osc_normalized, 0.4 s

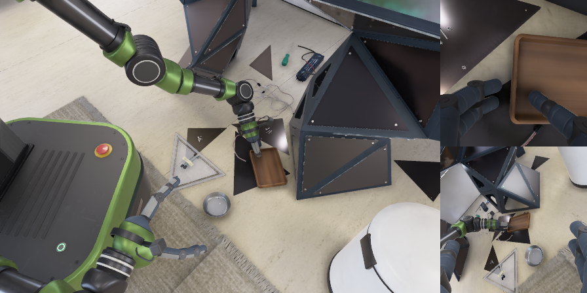R 431 -66 345, 60 67 -43, 40 -72 -57, 126, tips 0 -75 146, 12 74 147, -12 74 147. L 589 355 24, 29 -2 -96, 22 -97 9, 32, tips 0 26 144, 12 -22 146, -12 -24 146. Camera 542 -290 906, -9 59 -81, 99 11 -2

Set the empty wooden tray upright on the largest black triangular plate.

[0.000, 0.000, 0.000, 0.000, 0.000, 0.000, -1.00, 0.000, 0.000, 0.000, 0.000, 0.000, 0.000, 0.000, 0.000, 0.000, -0.054, -0.011, 0.364, 0.000, 0.000, 0.000, 0.36, 0.000, -0.015, -0.002, 0.000, -0.006, 0.000, 0.000, 0.028, -0.001]
